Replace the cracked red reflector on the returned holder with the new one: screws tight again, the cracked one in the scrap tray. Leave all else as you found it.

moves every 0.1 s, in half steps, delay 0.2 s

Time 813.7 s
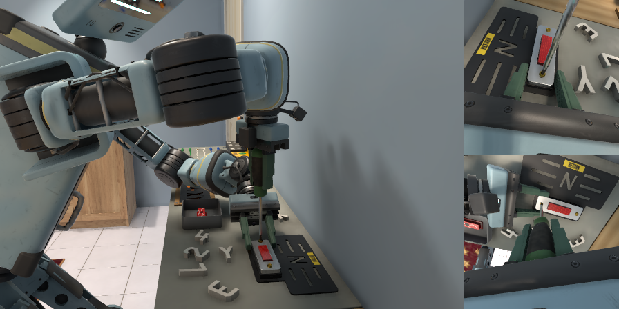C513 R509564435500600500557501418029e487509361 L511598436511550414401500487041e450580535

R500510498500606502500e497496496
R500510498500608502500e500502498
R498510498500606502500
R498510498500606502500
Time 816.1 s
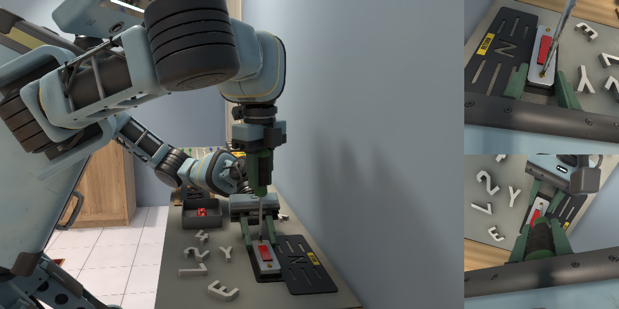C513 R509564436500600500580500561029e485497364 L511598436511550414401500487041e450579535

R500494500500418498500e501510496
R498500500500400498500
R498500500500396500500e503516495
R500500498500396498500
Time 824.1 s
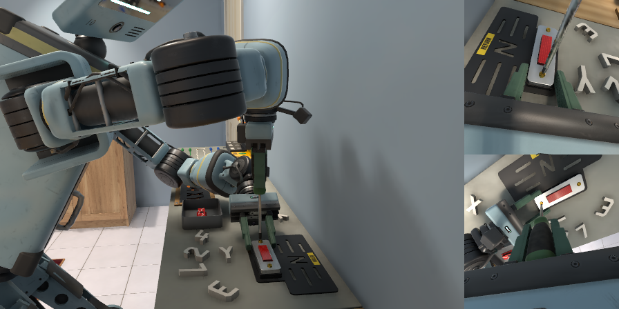C513 R509563435500600500495500400029e487509361 L511598436511550414401500487041e450579535

R500510500500440500500
R500518500500480500500
R500514500
hold
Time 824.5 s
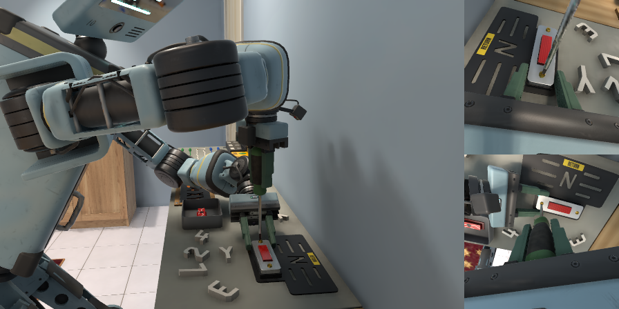C513 R509564436500600500557500418029e487510361 L511598436511550414401500487041e450580535

R500510500500500500500
hold
R500510500500508500500
R500510500500546502500e502508500
R500510500500584502500e500504498
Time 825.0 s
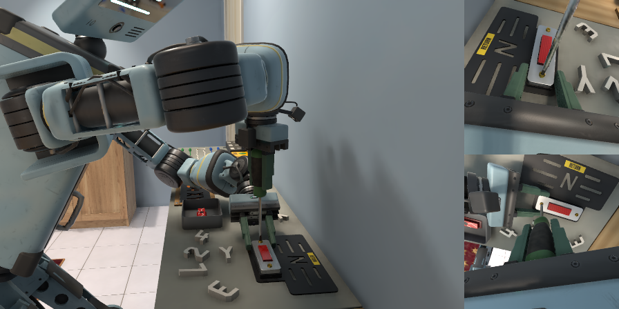C513 R509564436500600500559500419029e487510362 L511598436511550414401500487041e450580535

R500510498500602502500e497496496
R498510498500606502500e497496496
R498510498500606502500e500500500
R500510498500606502500e500500500
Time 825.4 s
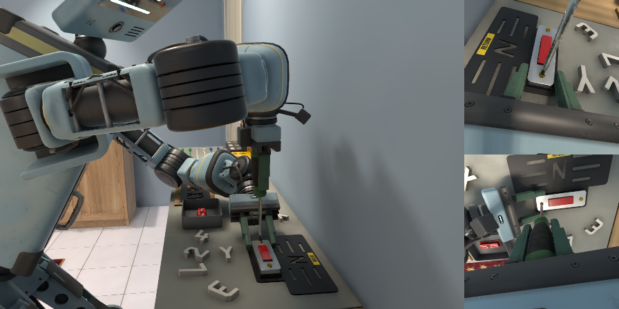C513 R509564436500600500511500401029e487510362 L511598436511550414401500487041e450580535

R500510498500608502500e497494496
R498510498500608502500e498494498
R498510500500606502500e500498502
R498510500500606502500e500498500
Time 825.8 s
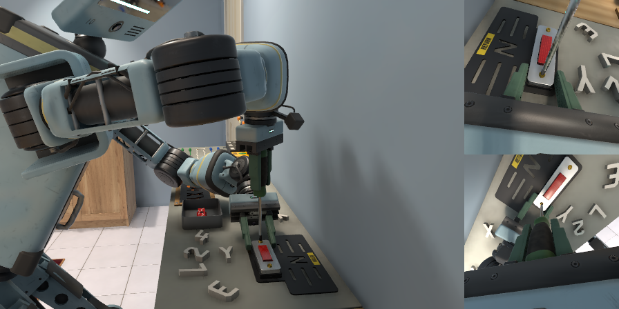C513 R509564435500600500436500423029e487508361 L511598436511550414401500487041e450579535

R500510500500606502500e500496502
R500510500501606504500e500496502
R500510500500608502500e500496502
R498510500500608502500e497494496
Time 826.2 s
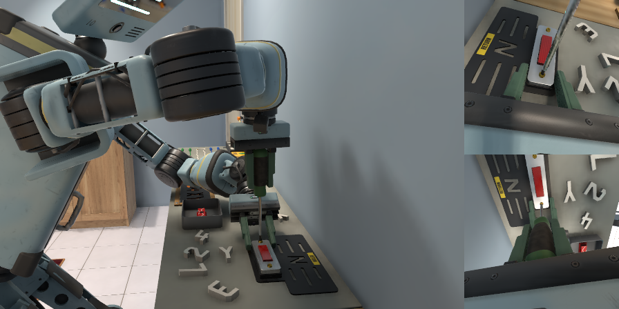C513 R509564435500600500400500491029e487507362 L511598436511550414401500487041e450580535

R498510500502606502500e498494498
R498510500502606502500e498494500
R498510500500606502500e500496502
R500510500501606504500e500496502
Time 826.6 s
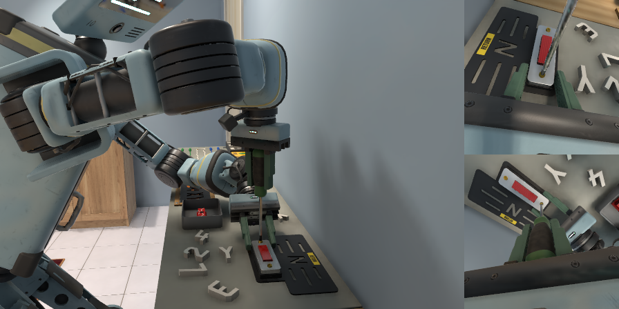C513 R509564436500600500424500565029e486505362 L511598436511550414401500487041e450580535

R500510500503608504500e500498502
R500510500502608502500e501498504
R500510502500606502500e500494502
R500510502500606502500e501494504
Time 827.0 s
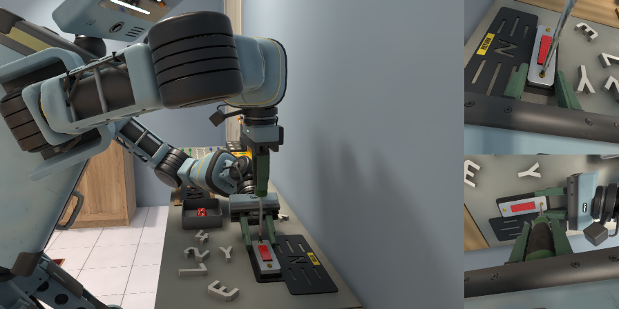C513 R509564436500600500494500600029e486503362 L511598436511550414401500487041e450579535

R500510500502608502500e498494500
R500508500502600502500e498494498
R500498500502562502500
R500490500500516502500
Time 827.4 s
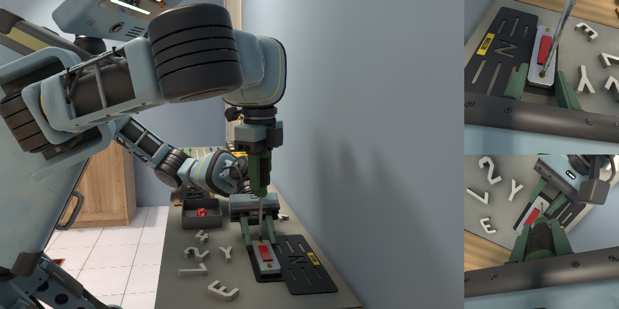C513 R509565436500600499567500574029e486501363 L511598436511550414401500487041e450579535

R500488500500462500500
R500494500500418500500e502510498
R498498500500400498500
R500500500500396498500
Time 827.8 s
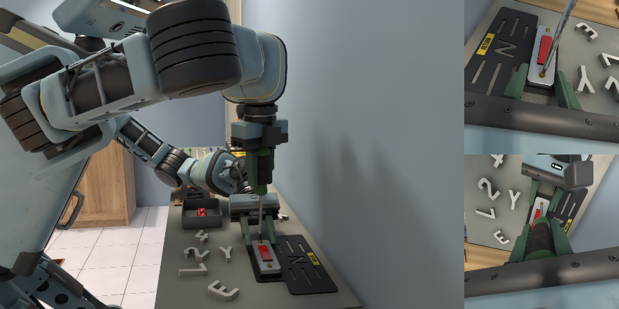C513 R509563436500600500576500565029e486500363 L511598436511550414401500487041e450579535

R500498500500396498500e502510498
R500500498500396498500
R500502498500396498500e502512498
R500500500500396498500
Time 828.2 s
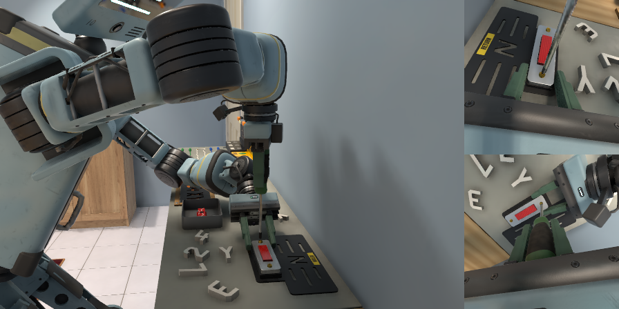C513 R509563436500600500509500600029e486502362 L511598436511550414401500487041e450579535

R500500498498396498500e502508500
R500500498500396498500
R500500500500394500500e501512496
R500500500500394500500
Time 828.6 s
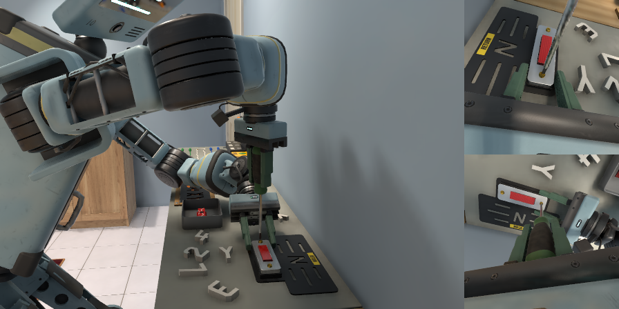C513 R509563435500600500435500576029e486504362 L511598436511550414401500487041e450579535

R502500500500396498500e502510500
R502500500500396498500
R500500500498396498500e502508500
R500498500500396498500
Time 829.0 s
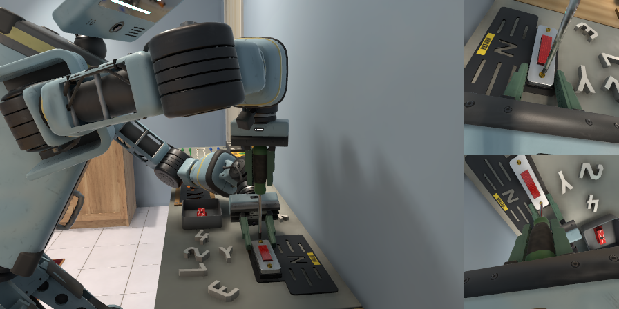C513 R509563435500600501400500506029e486506361 L511598436511550414401500487041e450579535

R500500500500396498500e502510500
R500500500500396498500
R500500500498396498500e502508500
R500500500498396498500
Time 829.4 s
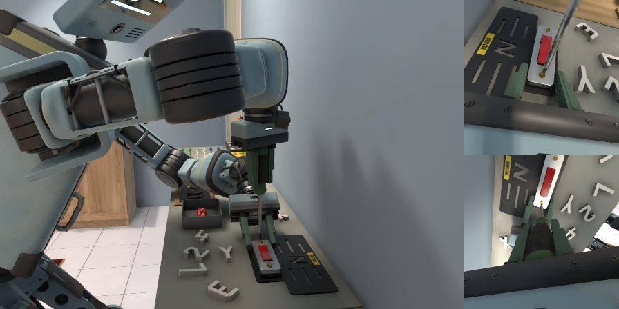C513 R509563435500600500425500433029e487508361 L511598436511550414401500487041e450580535

R500500502500394500500e502508500
R500498502500394500500
R500500500500396498500
R500502500500404498500
